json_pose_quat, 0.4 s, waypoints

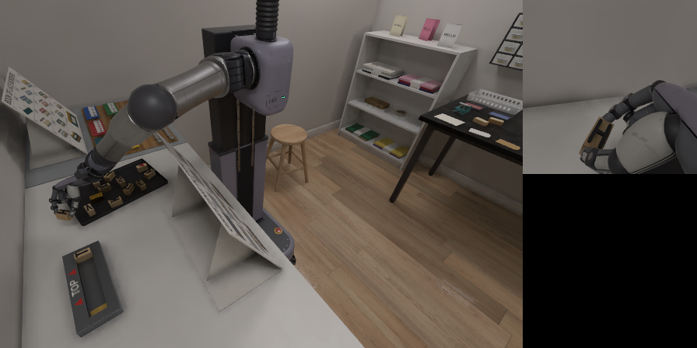R 11 -663 877, 40 -44 -80, -71 -70 3, 19, tips 13 18 104, 13 61 105, 5 37 53, -8 36 47. Base. Camera 705 -529 1416, -60 49 -63, 61 79 4
{"arm": {"position": [0.011, -0.663, 0.877], "rotation": [0.136, 0.878, -0.361, 0.284], "gripper": 0.019, "thumb": [0.013, 0.018, 0.104], "index": [0.013, 0.061, 0.105], "middle": [0.005, 0.037, 0.053], "ring": [-0.008, 0.036, 0.047]}, "base": [0.000, 0.000, 0.000]}

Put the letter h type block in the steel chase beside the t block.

{"arm": {"position": [0.078, -0.665, 0.876], "rotation": [0.047, 0.931, -0.204, 0.298], "gripper": 0.004, "thumb": [0.014, 0.029, 0.102], "index": [0.014, 0.050, 0.103], "ring": [-0.008, 0.035, 0.048]}}
